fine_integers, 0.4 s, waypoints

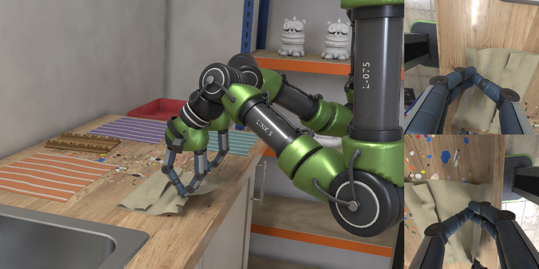R 378 -77 962, 0 0 -100, -100 -1 0, 0, tips 0 -5 144, 12 3 146, -12 3 146. L 379 92 962, 0 0 -100, 100 1 0, 0, tips 0 7 145, 12 -1 146, -12 -3 147. Base. Camera 86 950 1330, 28 -92 -27, -95 -30 5
37783,-7707,96247,-22278,22138,76,0,0,-472,14439,1151,317,14628,-1152,345,14602,37890,9195,96150,-22067,-22342,10,0,0,675,14508,1151,-109,14587,-1152,-308,14654,0,0,0

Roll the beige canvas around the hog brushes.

37444,-7227,95323,-21494,23039,187,2531,0,-2310,14553,1151,2129,14734,-1152,2112,14712,37892,9196,96152,-22068,-22342,9,0,0,-1153,13538,1152,1134,13951,-1151,1226,13873,1,-2,0
